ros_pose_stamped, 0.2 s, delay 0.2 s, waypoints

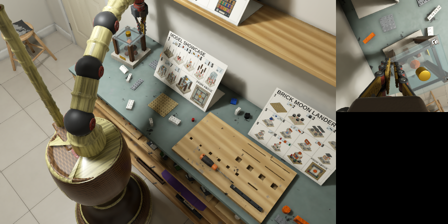R 675 490 188, 0 0 -100, -99 14 0, 8. Base. Camera -65 -753 1298, 35 47 -81, 79 -61 -1
pose: {position: {x: 0.6754, y: 0.4901, z: 0.1877}, orientation: {x: -0.654, y: 0.756, z: 0.001, w: 0.002}}
gripper: {position: 0.0081}
base: {forward: 0.0000, left: 0.0000, turn_left: 0.000}

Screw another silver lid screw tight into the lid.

pose: {position: {x: 0.6788, y: 0.4889, z: 0.1846}, orientation: {x: -0.440, y: 0.898, z: 0.001, w: 0.001}}
gripper: {position: 0.0183}
base: {forward: -0.0002, left: 0.0004, turn_left: 0.000}
